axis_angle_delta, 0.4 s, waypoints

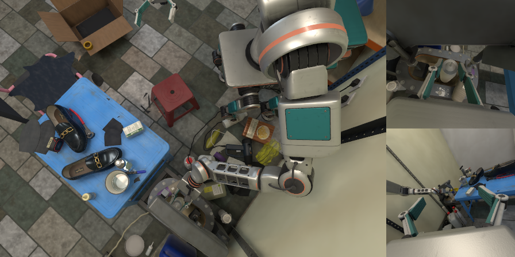R 536 -68 763, 25 97 -7, 90 -26 -34, 144. L 532 658 459, 49 52 -70, 73 -69 0, 46. Camera 445 569 1550, -2 -23 -97, -99 11 0

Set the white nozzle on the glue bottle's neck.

right position: 0.0 0.0 0.0; rotation: -0.05 -0.78 -0.62 0.1; gripper: 14.4
left position: 0.0 0.0 -0.3; gripper: 7.1
